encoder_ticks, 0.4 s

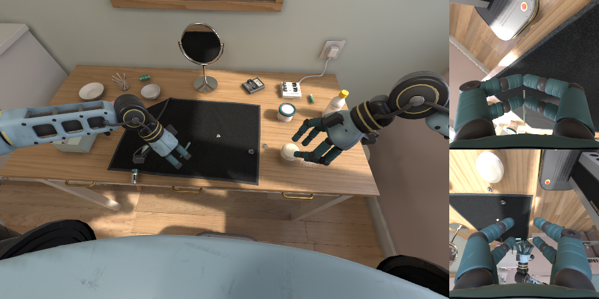R joints 68 77 -70 128 -75 69 46, 372 -170 215, 0 50 -86, -100 -1 -1, 29, tips 19 -23 131, 19 23 131, -19 23 131, -19 -23 131. L joints 75 67 -99 120 -90 59 100, 371 173 86, -6 -35 -93, 63 71 -31, 0, tips 19 5 109, 19 -8 109, -19 -8 108, -19 8 108. Torso joints 685. Base. Head 6 60. Camera 119 6 618, 49 5 -87, 10 -100 0
2818,2925,1253,3509,1196,2830,2575,29,19,-23,131,19,23,131,-19,23,131,-19,-23,131,2906,2809,921,3417,1019,2720,3183,0,19,5,109,19,-8,109,-19,-8,108,-19,8,108,685,0,0,2048,2112,2733

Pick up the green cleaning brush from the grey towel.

2782,2782,1228,3474,1105,2731,2383,30,19,-23,131,19,23,131,-19,23,131,-19,-23,131,2864,2751,944,3387,1093,2550,2768,0,19,3,108,19,-7,107,-19,-7,108,-19,7,108,685,0,0,2048,2112,2733
